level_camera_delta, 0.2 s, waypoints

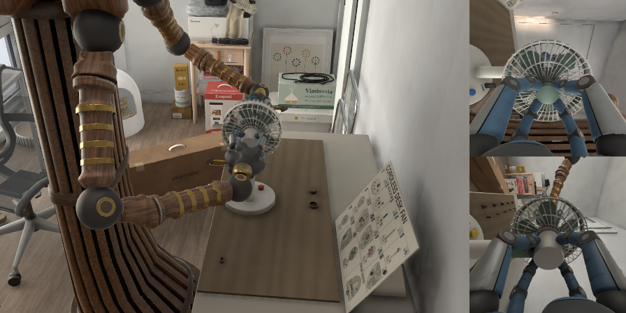R 48 829 1463, 14 2 99, 71 -69 -8, 50, tips 0 -34 177, 36 0 178, 0 36 177, -34 1 178. L 67 830 1616, -12 -2 -99, 72 -69 -7, 41, tips 0 30 178, 30 0 178, 0 -30 178, -30 0 178. Base. Camera 1886, 0 52 86, 100 0 0

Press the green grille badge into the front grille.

R500500500500500500485t500531482i455500471m500455470r546499470 L500500499500500500485t500478488i466499479m501535478r532500481 B500500500
